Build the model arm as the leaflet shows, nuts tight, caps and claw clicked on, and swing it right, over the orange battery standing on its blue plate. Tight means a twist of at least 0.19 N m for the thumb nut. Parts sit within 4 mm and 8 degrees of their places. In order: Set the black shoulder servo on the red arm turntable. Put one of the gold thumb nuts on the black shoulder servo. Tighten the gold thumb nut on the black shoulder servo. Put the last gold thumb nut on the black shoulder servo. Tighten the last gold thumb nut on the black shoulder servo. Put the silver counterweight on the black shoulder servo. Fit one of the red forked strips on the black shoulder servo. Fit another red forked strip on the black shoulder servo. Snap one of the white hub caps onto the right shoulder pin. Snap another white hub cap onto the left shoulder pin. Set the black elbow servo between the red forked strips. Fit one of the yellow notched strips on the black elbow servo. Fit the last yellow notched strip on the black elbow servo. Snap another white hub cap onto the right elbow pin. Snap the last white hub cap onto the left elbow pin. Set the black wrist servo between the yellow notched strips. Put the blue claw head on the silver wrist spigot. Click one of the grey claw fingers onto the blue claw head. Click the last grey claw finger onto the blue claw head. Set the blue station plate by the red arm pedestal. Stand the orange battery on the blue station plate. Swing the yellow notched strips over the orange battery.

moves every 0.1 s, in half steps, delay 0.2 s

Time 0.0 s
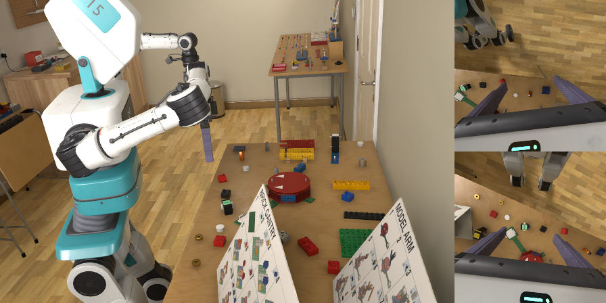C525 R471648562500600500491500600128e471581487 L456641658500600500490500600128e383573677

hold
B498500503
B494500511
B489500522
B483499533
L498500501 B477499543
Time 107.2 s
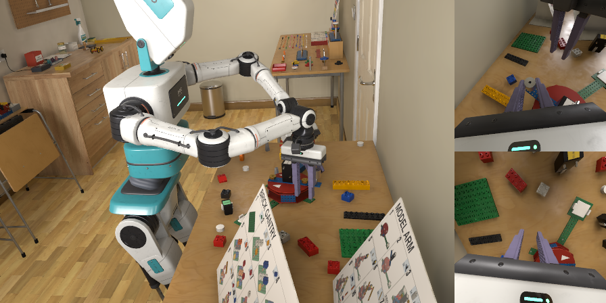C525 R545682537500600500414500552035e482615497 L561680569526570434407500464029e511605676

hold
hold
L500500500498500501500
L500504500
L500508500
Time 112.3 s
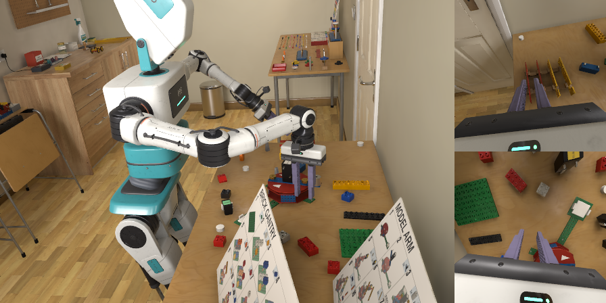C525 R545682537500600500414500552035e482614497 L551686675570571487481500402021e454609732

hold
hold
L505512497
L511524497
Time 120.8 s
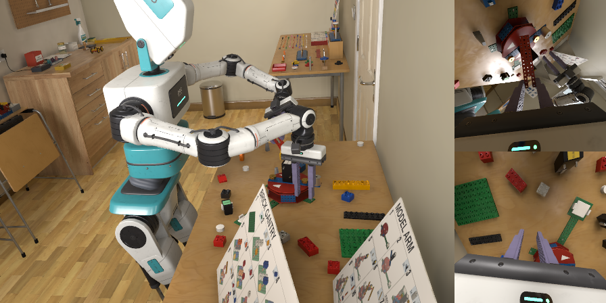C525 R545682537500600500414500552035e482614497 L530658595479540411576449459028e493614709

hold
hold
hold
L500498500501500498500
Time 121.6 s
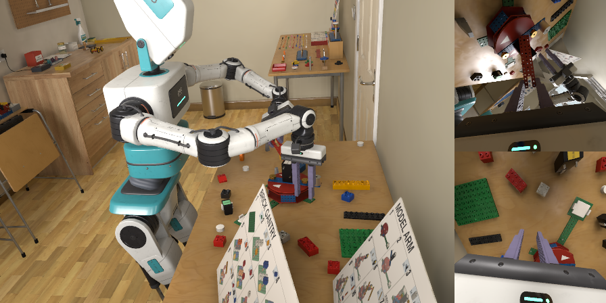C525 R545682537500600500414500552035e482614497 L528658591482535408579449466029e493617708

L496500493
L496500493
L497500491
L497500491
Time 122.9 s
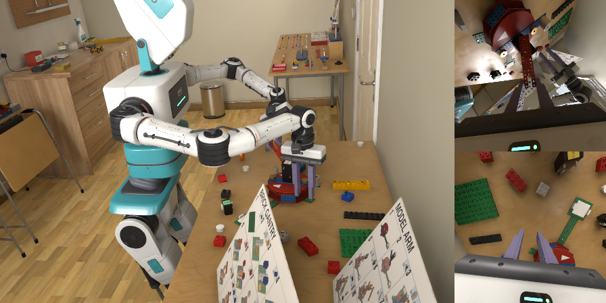C525 R545682537500600500414500552035e482614497 L526658587483536408579449465029e494616707

L500500500
hold
hold
hold
hold
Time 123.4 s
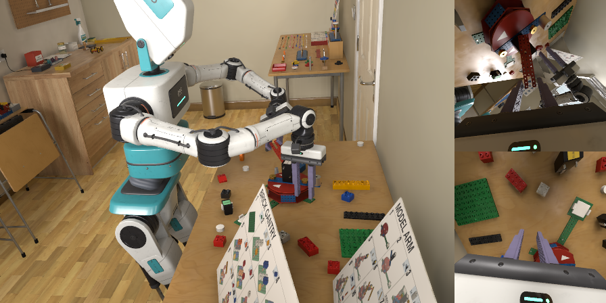C525 R545682537500600500414500552035e482614497 L526658587482535408578448465039e494617707

R494502498501486496500 L504492520
R487504494503472490510 L506486542502500499482
R480504490503458484500 L508488557514504490500
R476506491504444480500 L509498566525510480500
R470508489504434478500 L512508577536514471500e486446519
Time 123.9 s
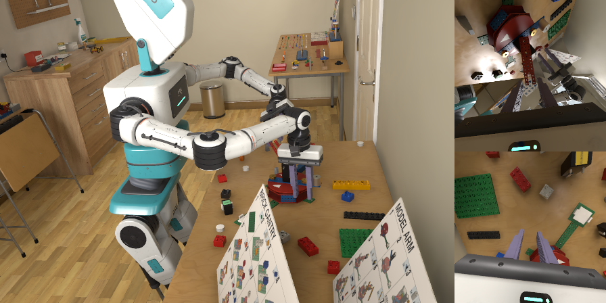C525 R543682536505600501408504538035e479615493 L527656593482537409577448464039e492616710

R464508489505428476500 L513518588541516467500
R459506490506428473500 L514524592545516463500
R457506491504428472500 L517530595545516461500
R454506492504428472500 L520532594544516459500
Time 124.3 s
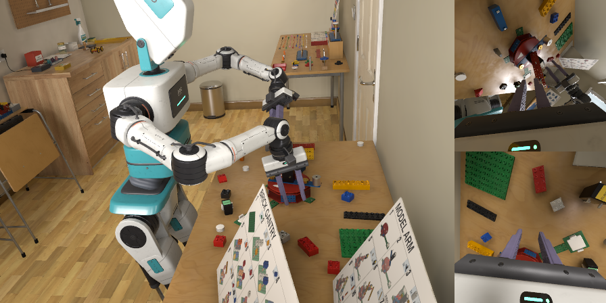C525 R536684534520597511403521488045e467616480 L530659611486564424560445442021e488606714

R452506494503428470500 L520534594542518456500
R450506493502430467500 L520534592541518456500
R447504494502432467500 L523534590539516455500
R445504496502436467500 L523538589537516453500
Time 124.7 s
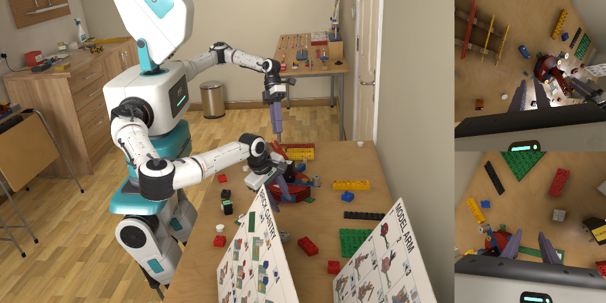C525 R526685532532591527431542442045e448618468 L535666632503586450533452419021e482601719

R444504498500440465500 L524538585536516450500
R446504500498444466500 L528538580534516450500
R448504501497448468500 L529538576532516451500
R449506501497452468500 L530540566530516450500
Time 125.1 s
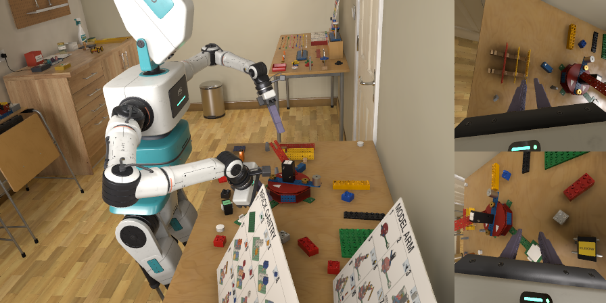C525 R513686532538581544478554419045e428617462 L540674651532591472507468405021e472603725

R450506499495456467500 L529538555527514454500
R452506498495458469500 L526534539520512460500
R454506499494460471500 L520530523516510469500
R456508499494462471500 L516528509510506480500
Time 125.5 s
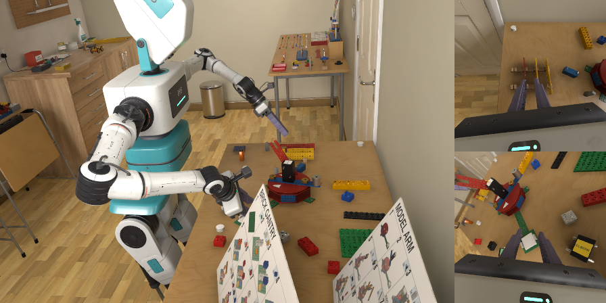C525 R502687532539573555521551417045e415613460 L547682664560579484488489401021e461607730

R457508497492464470500 L514524502505502489500
R460508494492466470500 L508514500
R460508494494466471500
R458508494494466471500 L500500500
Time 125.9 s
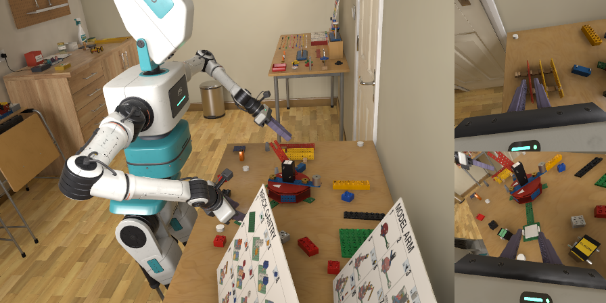C525 R492689531538568563554539425045e407609461 L550688666569571486483498401021e462609730

R457508495494468471500
R459508496493468469500
R460508494493468469500
R464508495495472474500
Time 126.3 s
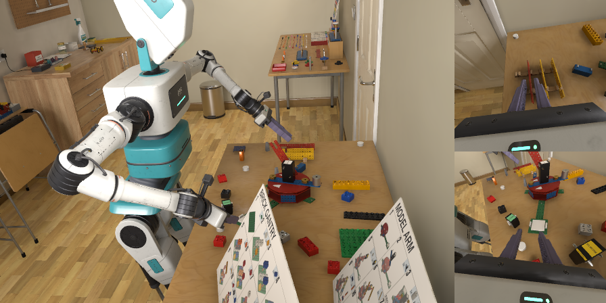C525 R483691530537562569577521440045e401605461 L550688666569571487483498401021e462609730

R470508497496476478500
R481512501496484484500
R489516503498490491500
hold
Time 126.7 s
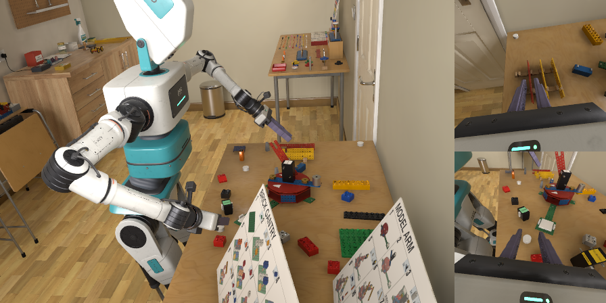C525 R476692529535558574590503456045e398604462 L550688666569571487483498401021e462609730

R499504502
hold
hold
L504512499
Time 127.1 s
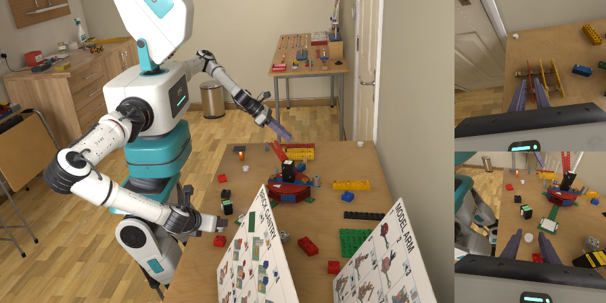C525 R475694530534557575591500458045e399605462 L550688666569571487483498401021e462609730

L511524499
L513532500
L513534500
L511528497
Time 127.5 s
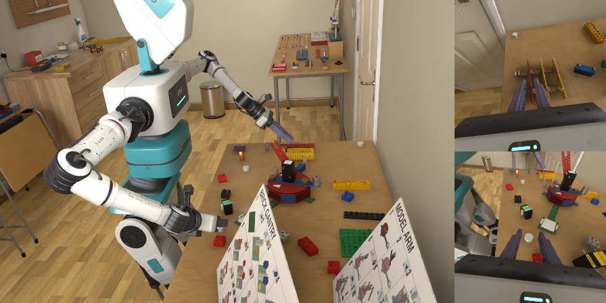C525 R475694530534558575591501458045e399605462 L552692666569571487484498401021e464610729

L509522498e506520495
L504514499
hold
hold
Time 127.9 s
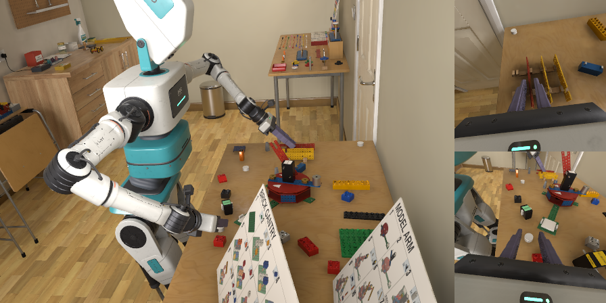C525 R475694530534558574591501458045e399605462 L554698665569571487483498401021e468613727

hold
L500500500498500499479
hold
hold
hold
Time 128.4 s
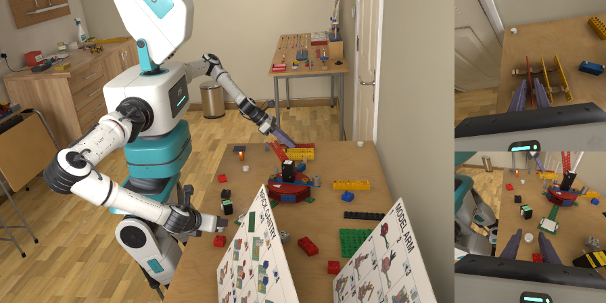C525 R475694530534558574591501458045e399605462 L554698665569571486483497401021e468614727

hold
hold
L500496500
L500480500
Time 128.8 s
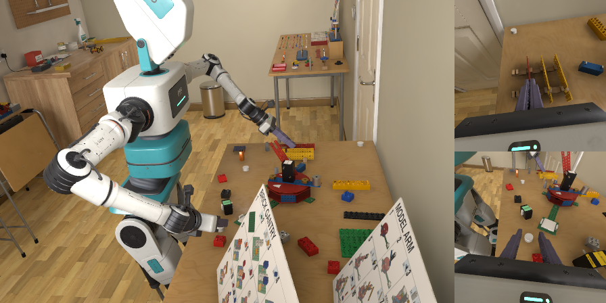C525 R475694530534558574591501458045e399605462 L554698665569571486483497401002e468614727

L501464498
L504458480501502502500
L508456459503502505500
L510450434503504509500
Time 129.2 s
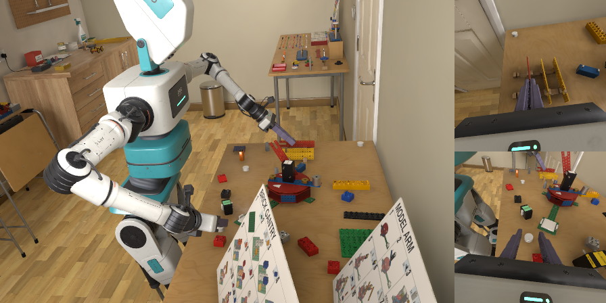C525 R475694530534558574591500458045e399605462 L554693665569571486483497401003e466612728

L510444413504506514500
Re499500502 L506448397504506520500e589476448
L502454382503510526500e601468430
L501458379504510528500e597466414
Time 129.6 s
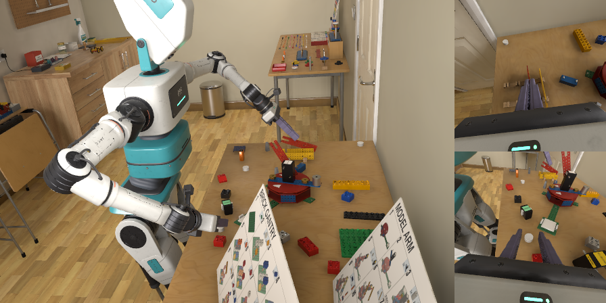C525 R475694530534558574591500458045e399605462 L556681650562577487481499402003e476611723

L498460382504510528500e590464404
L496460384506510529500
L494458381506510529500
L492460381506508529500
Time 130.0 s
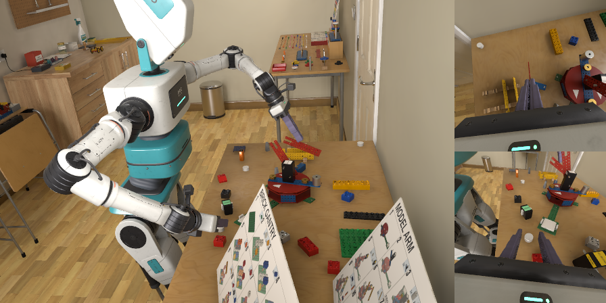C525 R475694530534558574591501458045e399605462 L556672623543589486474497404001e497603705

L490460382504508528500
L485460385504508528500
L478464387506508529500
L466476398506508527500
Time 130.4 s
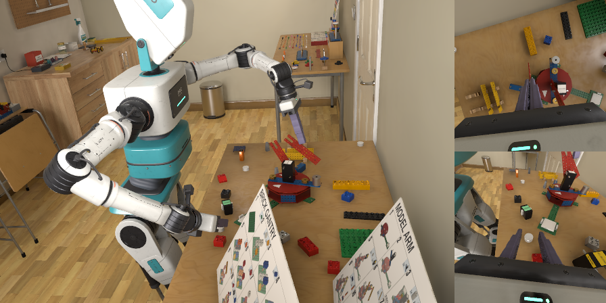C525 R475694530534558574591500458045e399605462 L553663597520597488468495405001e510598678

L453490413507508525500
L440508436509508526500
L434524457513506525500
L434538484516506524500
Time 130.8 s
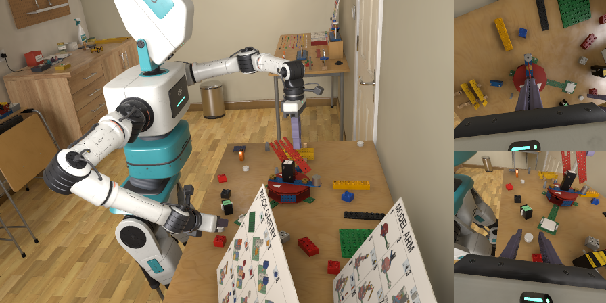C525 R475694530534558574591501458045e399605462 L544659575498600494463494407001e513596650

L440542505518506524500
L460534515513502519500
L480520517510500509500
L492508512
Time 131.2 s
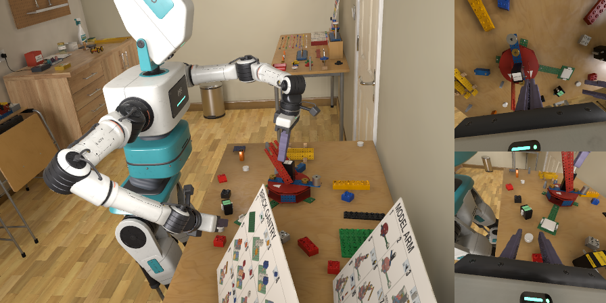C525 R475694530534558574591501458045e399605462 L530667573480598507460498408001e511601637

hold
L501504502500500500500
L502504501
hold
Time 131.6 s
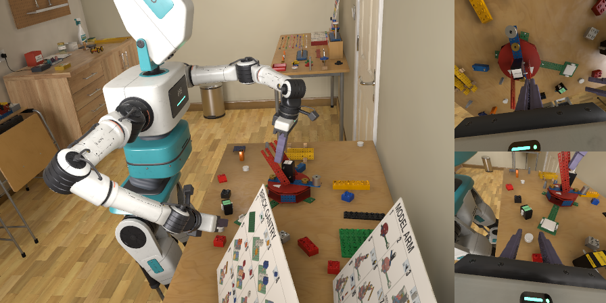C525 R475694530534558574591500458045e399605462 L528668575477597509460499408001e511602637

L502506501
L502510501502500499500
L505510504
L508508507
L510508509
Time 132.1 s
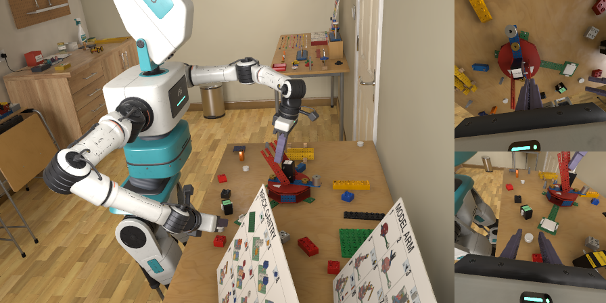C525 R475694530534558574591500458045e399605462 L528668575477597510460500408001e511602636

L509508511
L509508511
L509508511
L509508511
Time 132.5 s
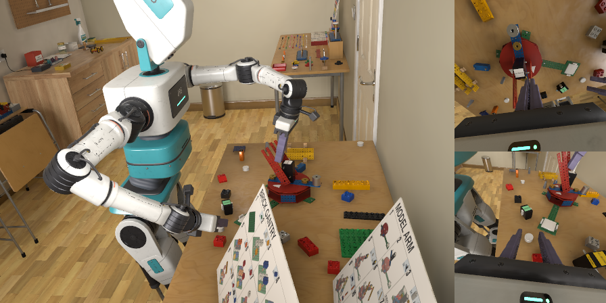C525 R475694530534558574591500458045e399605462 L529668577477597510460500408001e511602637

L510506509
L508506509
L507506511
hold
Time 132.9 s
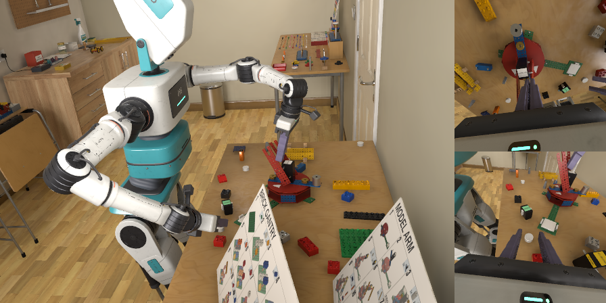C525 R475694530534558575591500458045e399605462 L530669579477597510460500408001e512603639

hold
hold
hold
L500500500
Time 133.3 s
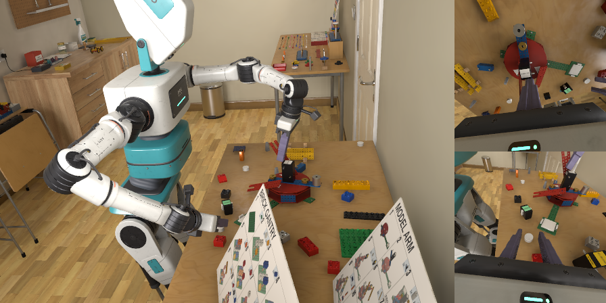C525 R475694530534558574591501458045e399605462 L531669580477597510460500408000e512603640

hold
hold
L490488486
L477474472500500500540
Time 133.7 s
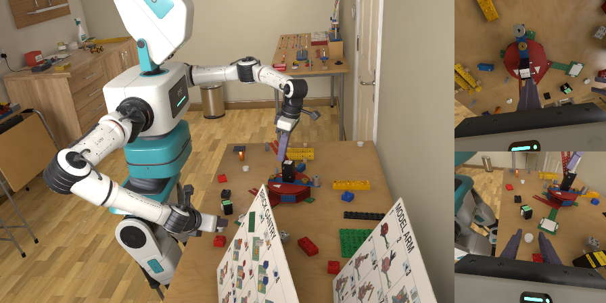C525 R475694530534558574591500458045e399605462 L531669580478597510460500408000e512603640

L466464460500496500540
L462460453498490499540
L467462457499470496540
L477468466498448491535
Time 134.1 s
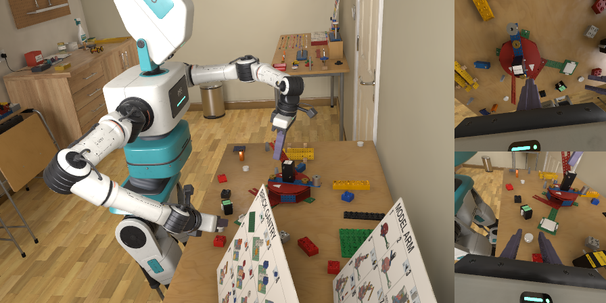C525 R475694530534558574591501458045e399605462 L526665575477597510461500408004e511600637

L490476478497434489500
L499482489499424489500
L507488498501420490500
L513492506503420489500
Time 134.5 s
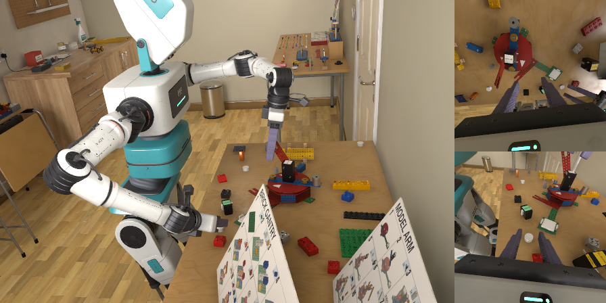C525 R475694530534557575591501458045e399605462 L521657567482598501496501400060e511595638

L521494515505420489500
L523498520507422490500
L523500520507428492500
L523500520508436494500
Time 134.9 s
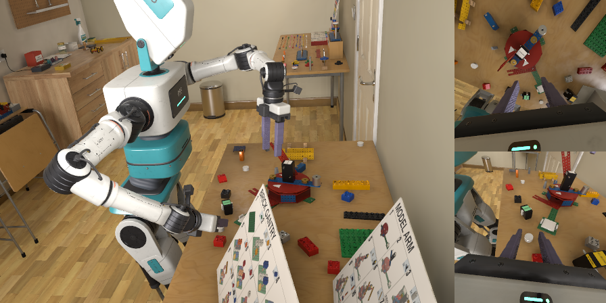C525 R475694530534557575591501458045e399605462 L524655568492600495554500416060e511591644

L516498515507450496500
L508498509505464497500
L503498505502480499500
hold
